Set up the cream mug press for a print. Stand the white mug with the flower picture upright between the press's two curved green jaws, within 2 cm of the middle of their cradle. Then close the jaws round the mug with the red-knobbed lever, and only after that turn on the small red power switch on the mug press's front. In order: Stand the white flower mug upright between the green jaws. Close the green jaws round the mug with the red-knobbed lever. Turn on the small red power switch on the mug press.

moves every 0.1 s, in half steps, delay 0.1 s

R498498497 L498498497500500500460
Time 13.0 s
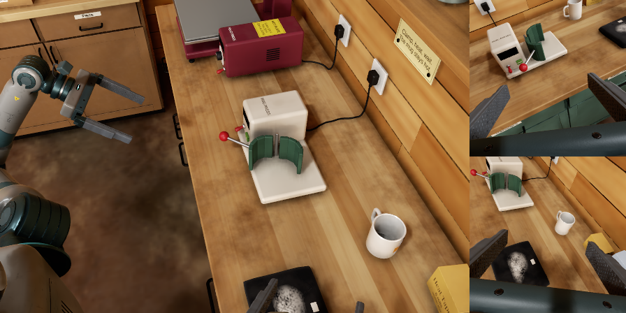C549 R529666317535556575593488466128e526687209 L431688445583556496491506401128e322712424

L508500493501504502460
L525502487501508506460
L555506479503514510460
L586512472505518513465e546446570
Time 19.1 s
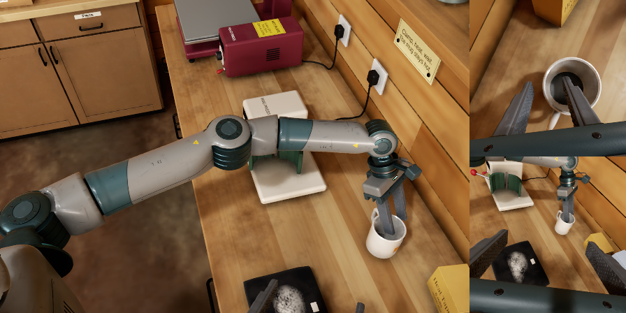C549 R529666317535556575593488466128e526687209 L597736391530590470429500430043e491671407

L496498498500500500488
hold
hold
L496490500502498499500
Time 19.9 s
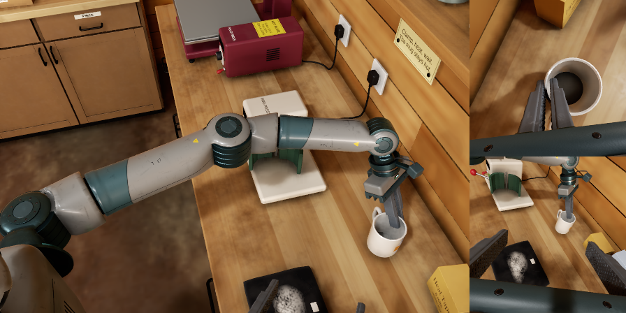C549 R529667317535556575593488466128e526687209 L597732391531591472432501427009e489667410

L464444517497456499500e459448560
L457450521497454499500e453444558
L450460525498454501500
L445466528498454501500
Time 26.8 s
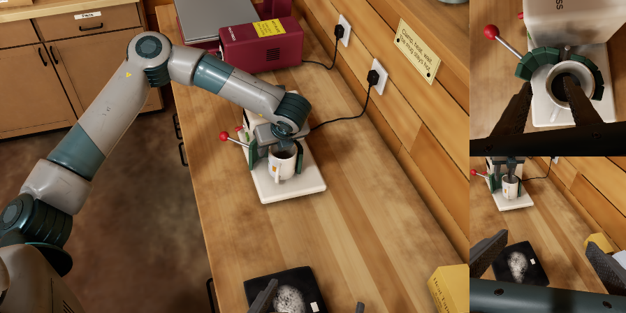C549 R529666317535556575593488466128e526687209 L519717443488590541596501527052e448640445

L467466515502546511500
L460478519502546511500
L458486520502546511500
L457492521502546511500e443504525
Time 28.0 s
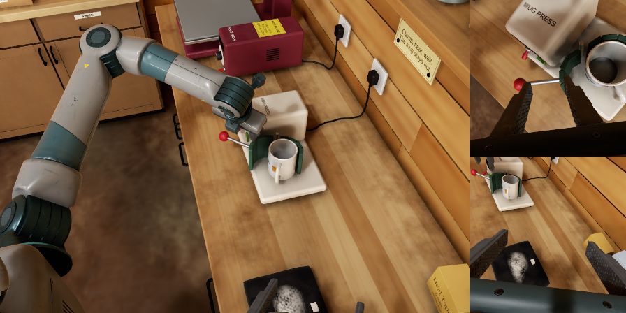C549 R529666317535556575593488466128e526687209 L499710454509589545582519447052e414645459

L456498519502546511500
L456498519502546511500
L457498518502546511500
L457500518502546511500
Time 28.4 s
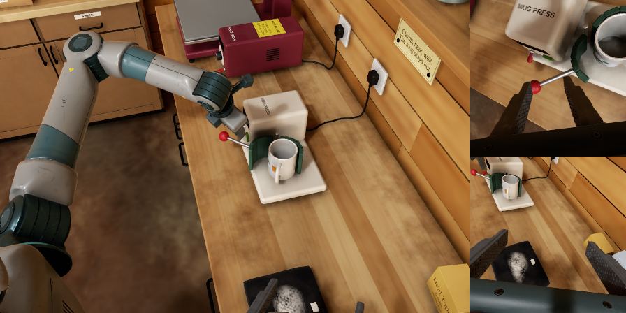C549 R529666317535556575593488466128e526687209 L492710457515589543563525426052e401652462

L457504518502546511500
L458510520502546511500
L467520519502546511500
L476530519502548511500
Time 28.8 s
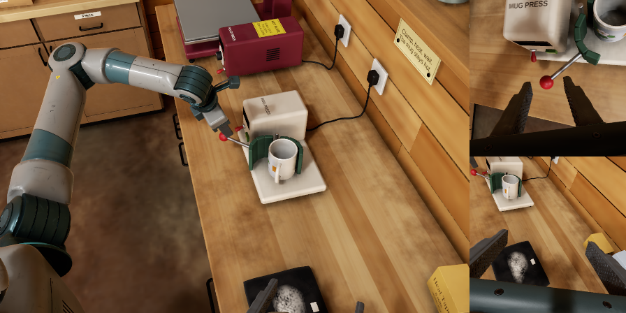C549 R529666317535556575593488466128e526687209 L485711461521590538539528412052e390661463

L489538516502548511500
L498542513502546511500
L506544510502546511500
L510544508502544511500
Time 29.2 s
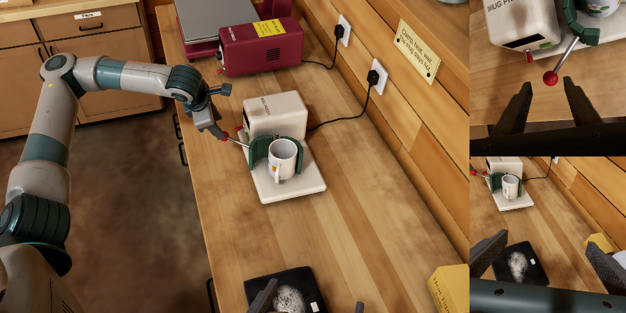C549 R529666317535556575593488466128e526687209 L483718464525591533512531406052e384667463

L510544508501538509500
L510544508501530506500
L510544508
L510542508
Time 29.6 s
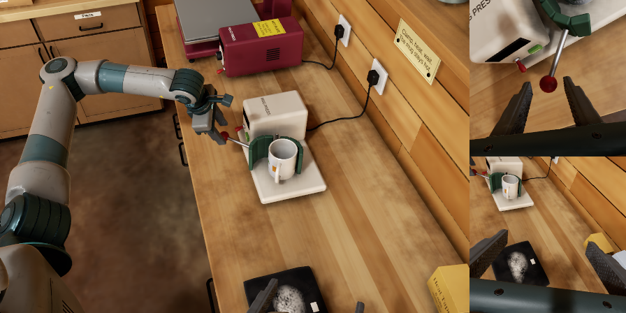C549 R529666317535556575593488466128e526687209 L485726466526592528489531406052e384669463

L508528505500502500500
hold
hold
hold
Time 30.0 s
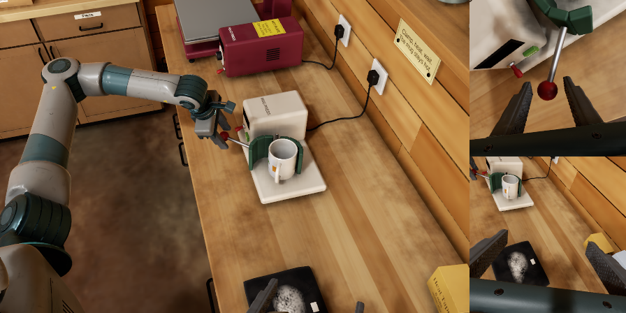C549 R529666317535556575593488466128e526687209 L486731467527592527487531406052e384669463

L496498498502500499474
hold
hold
hold
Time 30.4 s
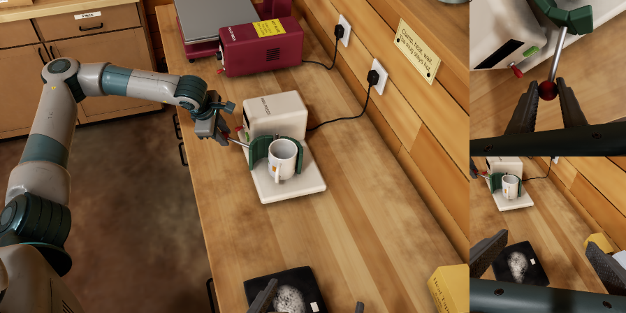C549 R529666317535556575593488466128e526687209 L486731467527592528488532406030e384669463

L499498494
L496498474497494499500
L495498449493486497500
L498498422490480494500
L504498405489476493500
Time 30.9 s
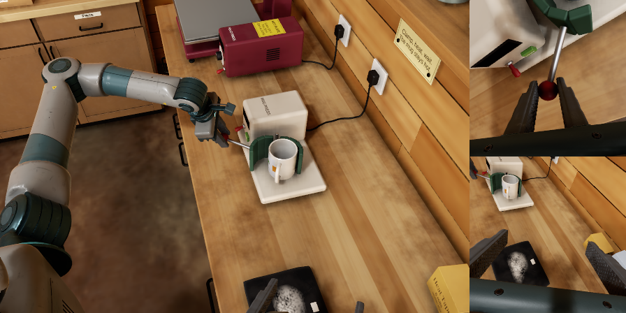C549 R529666317535556575593488466128e526687209 L486731463527592528494531405030e385668463

L514498399486472492500
L522498401486472492500
L529498408485474490500
L532498421485476490500
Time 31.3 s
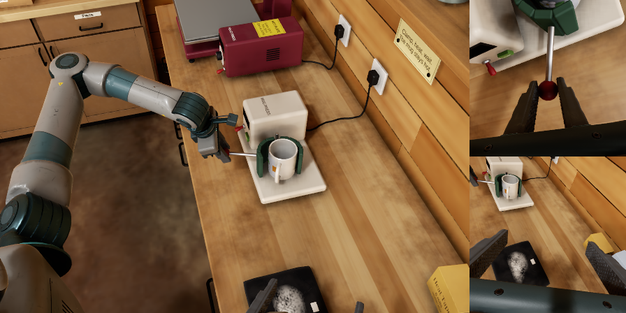C549 R529666317535556575593488466128e526687209 L488731447526593527511525404031e395663464

L529498439488482491500
L523498456489488493500
L514498473
hold
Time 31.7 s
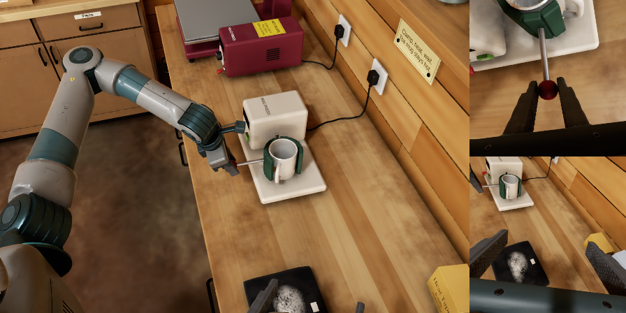C549 R529666317535556575593488466128e526687209 L493731437527593525524518405031e401661463

hold
hold
R501500495 L501498490
hold
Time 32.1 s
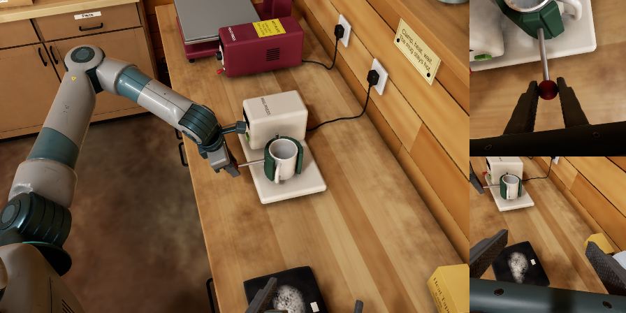C549 R528666317535556575593488466128e526687209 L493731437527593524524518405031e402660463

L500492488496502498517
L496480486
L490460487
R496496498 L480438486
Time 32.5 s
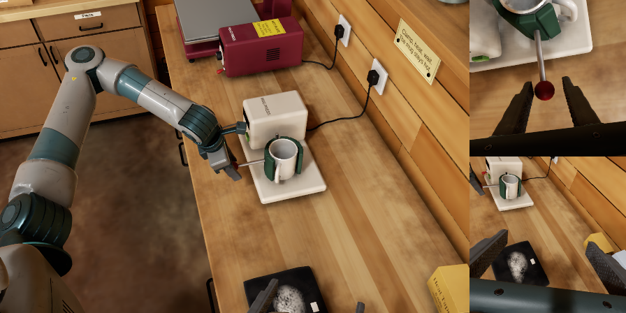C549 R529667317535556575593488465128e526687209 L493730435528593523523517404048e401660463

L474426492500500500500
L474426504e480484498
L479444531503500501500
L486468562
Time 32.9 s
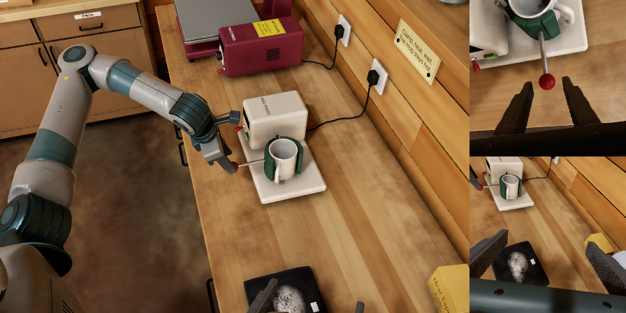C549 R529666317535556575593488466128e526687209 L490718435529593523523516404048e396659463

R499500498 L490492592503500501500
L493506614503500498500
L495512624
L495514629503500498500
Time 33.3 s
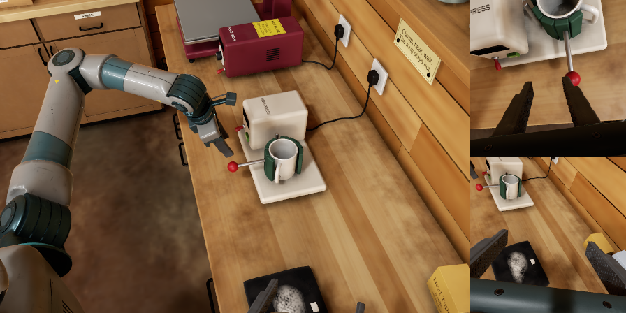C549 R529666317535556575593488466128e526687209 L488717451529593524523517404048e388665463

L498518625
L501528618505502497500
L508546600
R498498497 L518568578
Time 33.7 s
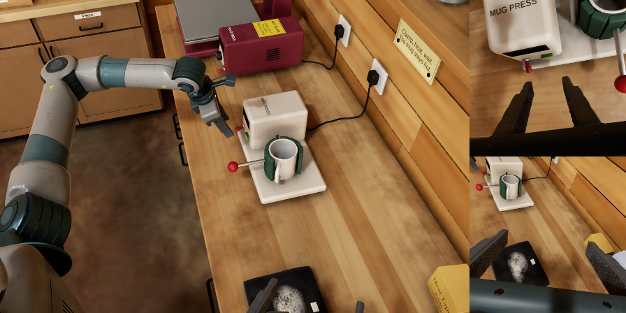C549 R529667317535556575593488466128e526687209 L488721472530592524523518404048e384669463

L525580553504500500500
L525578534504500500500
L523564519
L517550513
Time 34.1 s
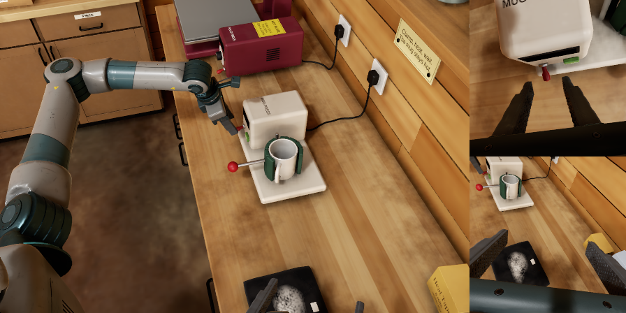C549 R529666317535556575593488466128e526687209 L492733481530592526522519404048e386669464

L511534507
hold
L502506499
hold
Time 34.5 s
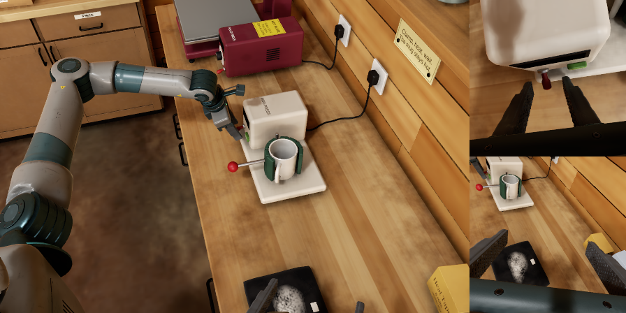C549 R529666317535556575593488466128e526687209 L494740483530592526522520405048e389669464

hold
hold
L498496497502500499461
hold
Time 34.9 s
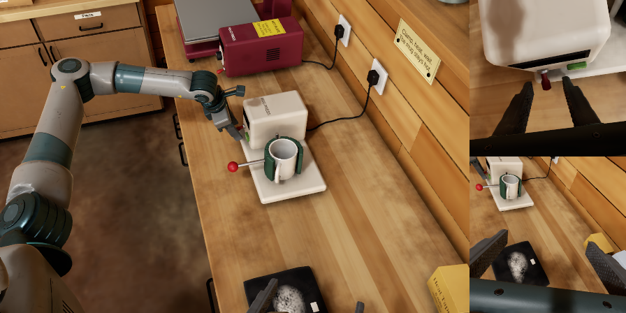C549 R529666317535556575593488466128e526687209 L494740483530592526522520405048e389669464

hold
hold
L499496494
L497490495500502500494
L496482493
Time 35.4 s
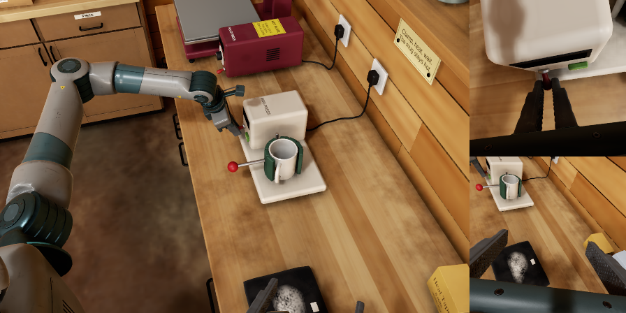C549 R529666317535556575593488466128e526687209 L494740484530591527523521405014e389670464

L496472493500502500500
L499466494
L504466495
L507468496
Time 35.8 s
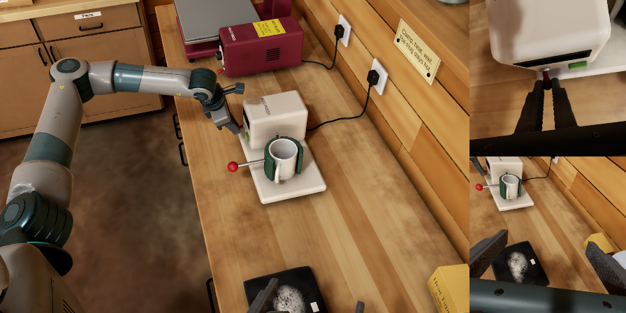C549 R529666317535556575593488466128e526687209 L494737484530592527523520405014e388669464

L507474496
hold
hold
hold
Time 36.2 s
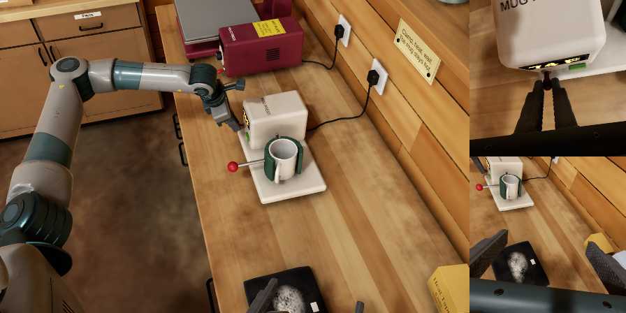C549 R529666317535556575593488466128e526687209 L494735484530592526521520404014e389669464

L496484493501498497528
L486474492
L468458489
L453440488
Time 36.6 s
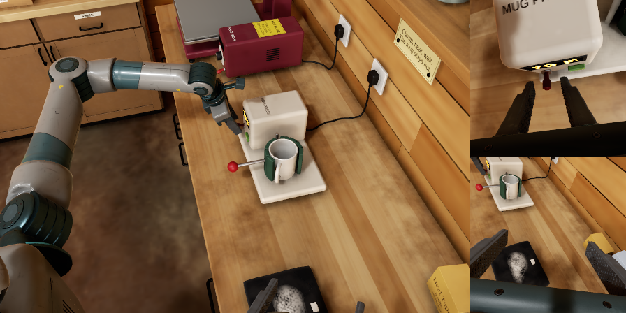C549 R529666317535556575593488466128e526687209 L493733483530592527522520405042e387669464

L448412487
L450396486
L461400489
L473420490
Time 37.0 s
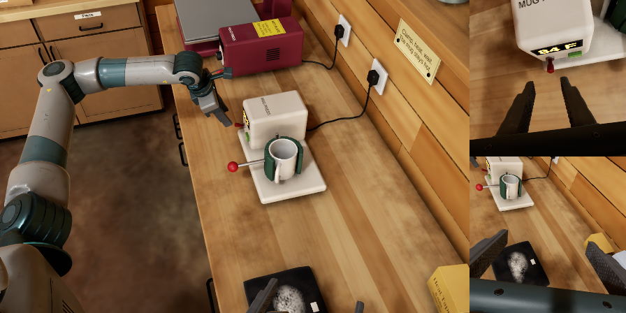C549 R529666317535556575593488466128e526687209 L485719481531591527523520405042e380671463

L485450495
hold
L496490498
hold
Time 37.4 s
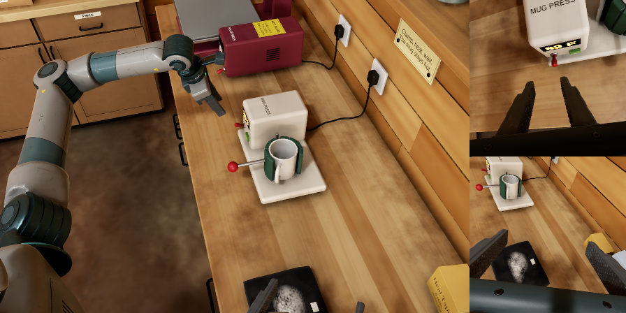C549 R529667317535556575593488466128e526687209 L483711481531591527522520405042e380670463

hold
hold
hold
hold
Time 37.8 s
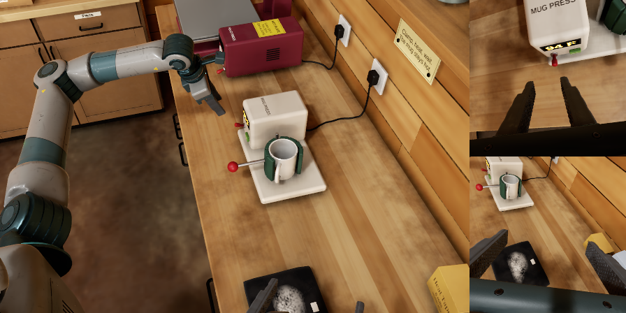C549 R529666317535556575593488466128e526687209 L483710481530591527522520405042e380670463

hold
hold
hold
hold
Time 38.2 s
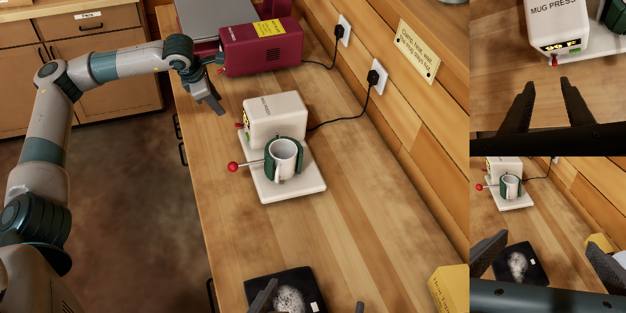C549 R529666317535556575593488466128e526687209 L483711481530591527522520405042e380670463

hold
hold
hold
hold
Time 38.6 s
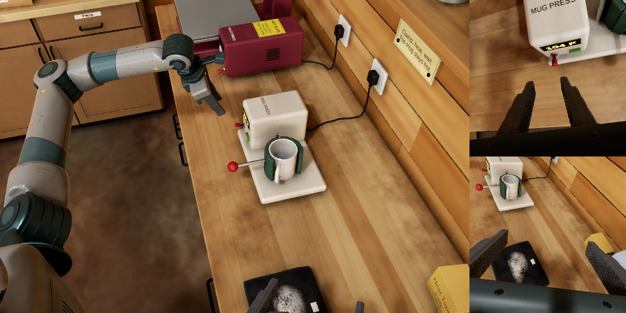C549 R529666317535556575593488466128e526687209 L483711481530591527522520405042e380670463

hold
hold
hold
hold
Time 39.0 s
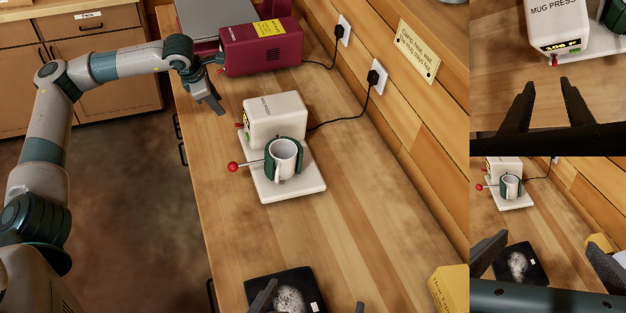C549 R529666317535556575593488466128e526687209 L483711481530591527522520405042e380670463

done
